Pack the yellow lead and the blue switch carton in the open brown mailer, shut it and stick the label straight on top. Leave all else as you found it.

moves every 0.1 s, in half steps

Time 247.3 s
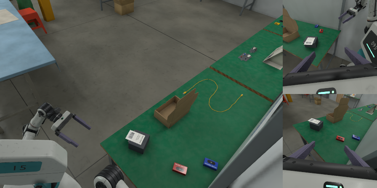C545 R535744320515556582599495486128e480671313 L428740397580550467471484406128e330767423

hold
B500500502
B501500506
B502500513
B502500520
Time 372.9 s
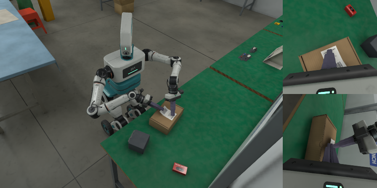C545 R554770480590541485537411474000e426765465 L571772468508588453424475440000e582726572

hold
R500500500500500500510
R500498500500500500509
R502496499500500500513
R502494499
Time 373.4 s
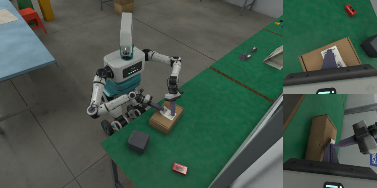C545 R554771480590542485537411474000e426765465 L571772468508588453424475440000e582726572

R500492500
R495496504
R491500505
R485500506
R478498510502500501500
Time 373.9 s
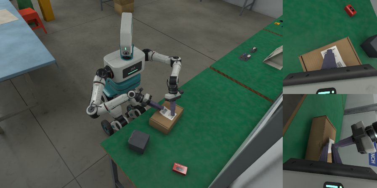C545 R552769481590541485537411474013e425764465 L571772468508588453424475440000e582726572

R469492500505500503500
R460486484510500506500
R449478460515500510500
R440470442521500515500
R435464431525500516500
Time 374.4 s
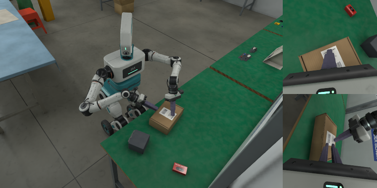C545 R539764474586549489543417464013e412756465 L571772468508588453424475440000e582726572

R434462429527500513500
R443466439522500512500
R455474452517500510500
R476486474510500506500
hold
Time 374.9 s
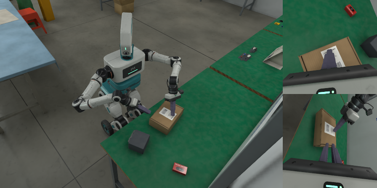C545 R525756460581558499550429450013e404750467 L571772468508588453424475440000e582726572

hold
hold
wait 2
R502502499
hold
hold
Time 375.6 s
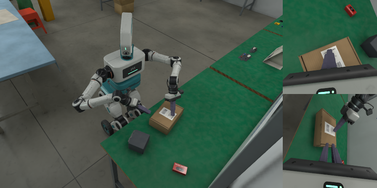C545 R526756460581558499550429450013e404750467 L571772468508588453424475440000e582726572

L498498501
L494486502
L479480512500500500500
R500500500 L467482524
L468498526
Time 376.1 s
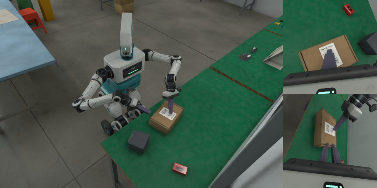C545 R526756460581558499550430450013e404750467 L566769471508588453424475440000e582724573

L474514520
L487524512
L495524505
hold
L500506500
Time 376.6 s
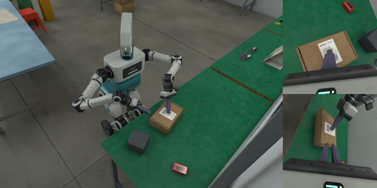C545 R526756460581558499550429450013e404750467 L563772474508588453424475440000e584725575

L494494502
L487482506e494480500
L471480516
L461490525
L469508523
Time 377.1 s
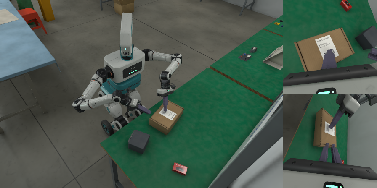C545 R526756460581558499550430450013e404750467 L557769478508588453424475440000e583721576

L482518516
L492524508
L499522502
L501516502
hold
hold
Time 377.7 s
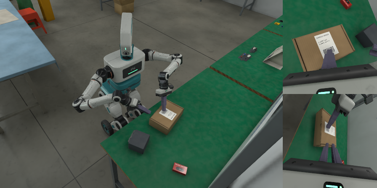C545 R526756460581558499550429450013e404750467 L555772479508588452424475440000e585722577

hold
R496492493505504503507 L501500502
R490484486510508506520 L503482503504500501510
R483476484512510507500 L507460517502500499509
R480472481513510509532 L514444534500500500525
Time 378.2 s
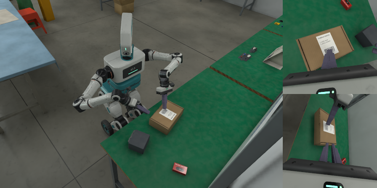C545 R524753457579561499550435443013e405748466 L556768481508588454424476440000e584720578

R480470481515512508500 L523442554
R479470479515514508525 L532444570500500500532
R478470479515514510500 L535444579
R479470479515512510509 L536444583500500500531
R482474482513510509500 L536446583
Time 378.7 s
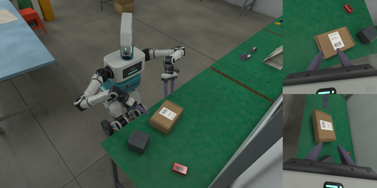C545 R517744451573569500547450428068e409743465 L566751502508588453424475440059e591716596

R485480485510510507500 L533446580502500501510
R488486489507508504500 L528454571
R494492493 L524464556
L514480529
R500500500500500500503
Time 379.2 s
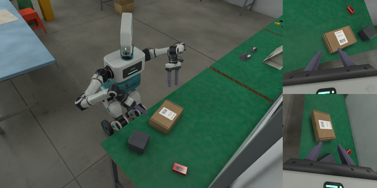C545 R515741449571570500545454423068e411741464 L572741516508588453424475440070e594714610

R500502500501502502503
R500500500500500500503
R500500500500500500503
hold
L500500500
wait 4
R500498500
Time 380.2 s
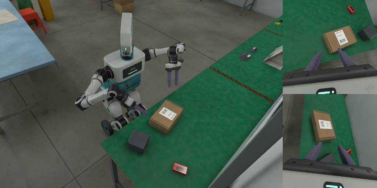C545 R515741449571571499545455423071e411741464 L572741516508588454424475440070e594714609

hold
hold
hold
hold
hold
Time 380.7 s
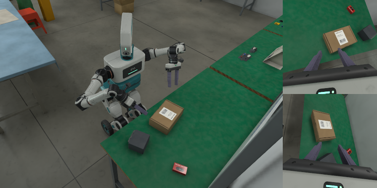C545 R515741449571571499545455423071e411741464 L572741516508588454424475440070e594714609

hold
hold
hold
hold
hold
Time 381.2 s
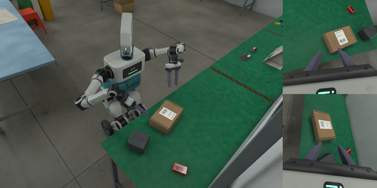C545 R515741449571571499545455423071e411741464 L572741516508588454424475440070e594714609

done
